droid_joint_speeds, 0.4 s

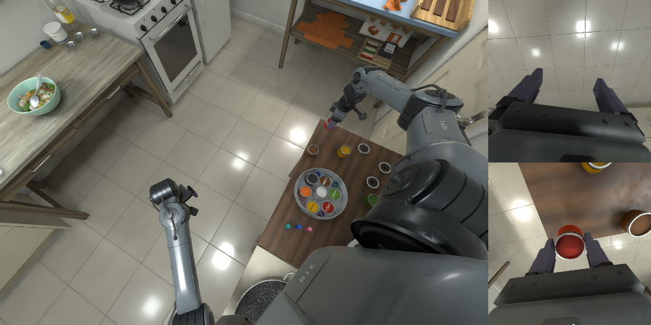R joints 2 68 -22 47 -61 -4 39, 255 -728 93, 0 0 -100, -21 98 0, 53. L joints 13 -6 -29 82 13 -96 17, 462 33 124, 0 0 -100, 0 100 0, 94. Torso joints 669. Base. Camera 199 -40 916, 25 -26 -93, -72 -69 0

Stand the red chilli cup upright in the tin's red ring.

[-0.08, 0.05, 0.05, 0.10, -0.01, 0.01, 0.07, 0.50, 0.00, 0.00, 0.00, 0.00, 0.00, 0.00, 0.00, 0.00, 0.000, 0.000, 0.000, 0.000]
